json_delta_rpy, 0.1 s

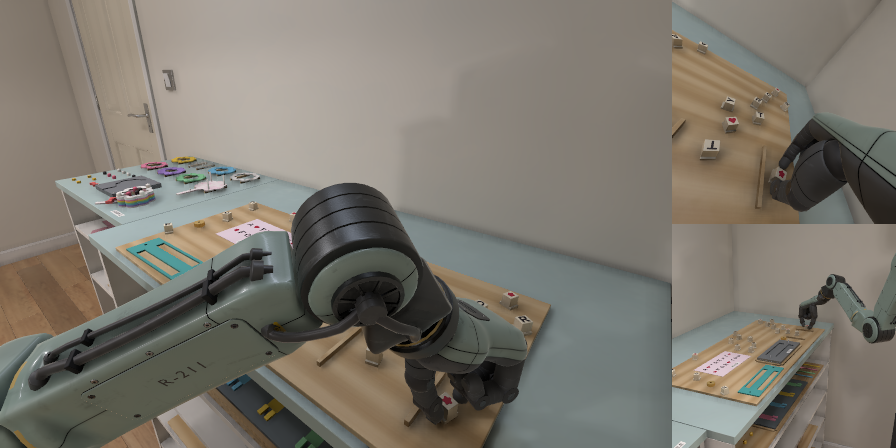R 650 168 893, 4 3 -100, 83 56 5, 9, tips 19 37 148, 21 77 150, 8 52 90, -13 48 80. Base. Camera 558 -117 1220, -9 91 -40, 100 10 -1

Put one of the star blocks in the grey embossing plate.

{"arm": {"grip": 0.03, "thumb": {"thumb_x": 0.0, "thumb_y": 1.0, "thumb_z": 0.0}, "index": {"index_x": 0.2, "index_y": -1.2, "index_z": 0.0}}}
